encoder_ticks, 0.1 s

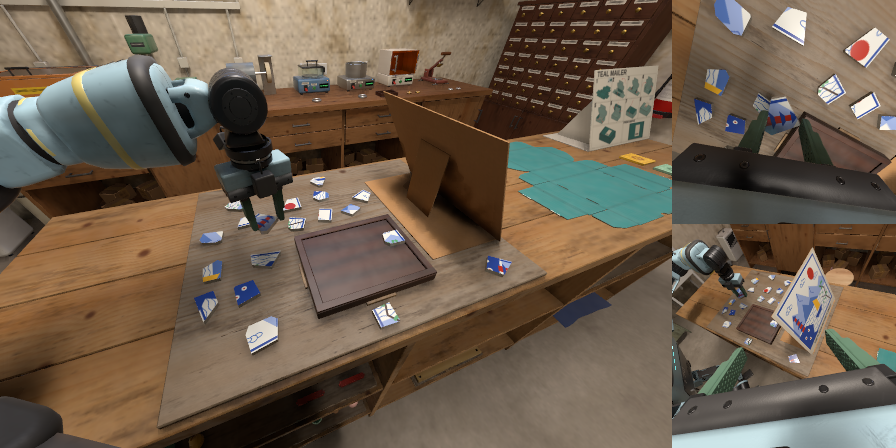R joints 154 54 -72 64 -54 98 -34, 550 -343 418, 32 69 -65, 91 -42 -1, 110. L joints 139 40 -95 96 102 -95 102, 541 207 105, 0 1 -100, 72 -69 -1, 44. Torso joints 300. Base. Head 10 41. Camera 230 15 388, 74 13 -66, 17 -99 0
3798,2659,1234,2774,1434,3166,1664,110,3634,2503,972,3145,3207,972,3213,44,300,0,0,2048,2161,2517

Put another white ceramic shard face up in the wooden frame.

3798,2659,1234,2774,1434,3166,1664,110,3646,2429,959,3142,3225,999,3530,34,300,0,0,2048,2161,2517
